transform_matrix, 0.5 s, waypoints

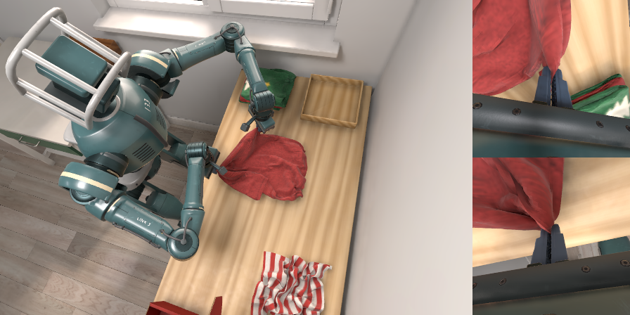R 281 24 52, 4 9 -100, -10 -99 -9, 3. L 420 221 115, -15 10 -98, -72 67 18, 4. Base. Camera 627 -311 1045, -25 37 -89, 94 29 -14
right matrix: 0.994 -0.101 0.036 0.281 -0.104 -0.991 0.090 0.024 0.026 -0.093 -0.995 0.052; gripper: 0.003
left matrix: -0.678 -0.719 -0.153 0.420 -0.735 0.672 0.097 0.221 0.033 0.178 -0.983 0.115; gripper: 0.004
base: 0.000 0.000 0.000

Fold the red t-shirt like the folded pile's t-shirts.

right matrix: 0.989 -0.150 0.022 0.283 -0.151 -0.984 0.090 0.024 0.009 -0.092 -0.996 0.042; gripper: 0.002
left matrix: -0.778 -0.603 -0.178 0.459 -0.628 0.759 0.173 0.204 0.030 0.246 -0.969 0.079; gripper: 0.002
